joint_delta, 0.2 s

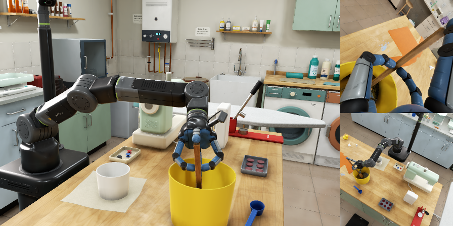R joints 16 54 36 45 96 -81 3, 723 -216 202, 25 -79 -56, -97 -25 -9, 9, tips 0 -13 131, 115 0 129, -1 12 130, -115 0 129. Camera 869 -849 529, -32 91 -27, 94 34 3

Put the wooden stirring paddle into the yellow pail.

R510507499523500513524491t500512491i500500500m501482486r497500497
